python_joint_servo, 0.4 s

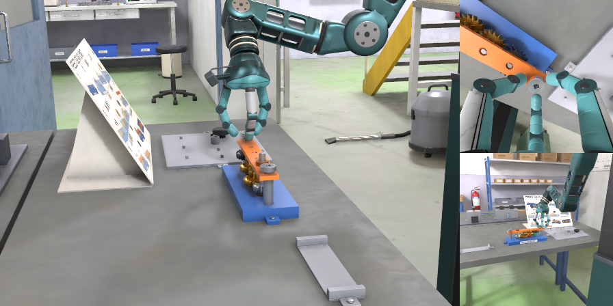R joints 26 22 84 42 -110 92, 481 -116 102, 1 0 -100, -24 -97 0, 35, tips 0 -26 152, 22 13 153, -22 13 153. Torso joints 839. Camera 1050 1047 429, -40 -87 -28, -91 42 -2
arm.servo_j([0.449, 0.392, 1.470, 0.733, -1.917, 1.605])
arm.gripper.move(0.035)
arm.move_thumb(0.000, -0.026, 0.152)
arm.move_index(0.022, 0.013, 0.153)
arm.move_middle(-0.022, 0.013, 0.153)
torso.move(0.839)

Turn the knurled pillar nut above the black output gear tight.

arm.servo_j([0.442, 0.426, 1.414, 0.724, -1.990, 1.488])
arm.gripper.move(0.034)
arm.move_thumb(0.000, -0.025, 0.152)
arm.move_index(0.022, 0.012, 0.153)
